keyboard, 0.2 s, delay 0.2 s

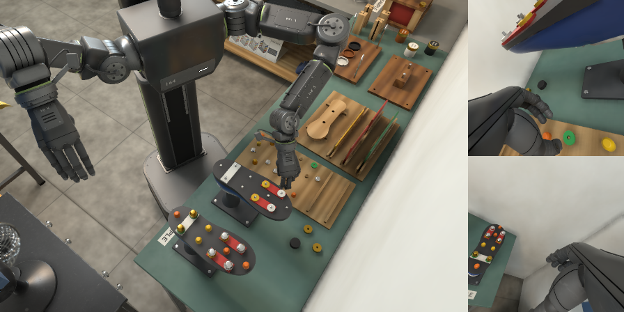R -284 538 362, 0 100 0, 52 0 -85, 81, tips 13 -10 103, 18 89 104, 3 90 105, -11 90 102, -24 88 86. L 166 937 536, 0 100 1, -20 -1 98, 30, tips 13 -18 104, 20 -61 105, 5 -61 105, -8 -33 55, -18 -33 50. Base. Camera 1015, 1 83 55, 100 -2 0

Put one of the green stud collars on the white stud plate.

L> w1
